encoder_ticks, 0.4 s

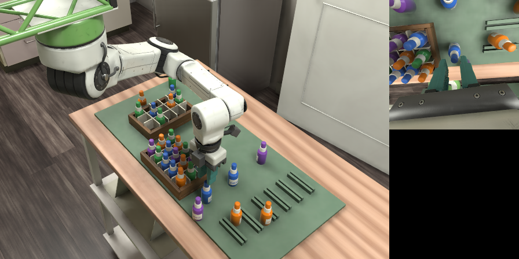R joints -32 67 102 128 -65 -95 77, 563 -175 123, 0 0 -100, 10 -100 0, 26. Torso joints 605. Base. Camera 63 -747 992, 46 58 -67, 78 -62 0
1690,2815,3208,3506,1307,967,2919,26,605,0,0,2048

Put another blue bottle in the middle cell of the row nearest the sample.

1677,2791,3260,3472,1357,1004,2944,26,605,0,0,2048
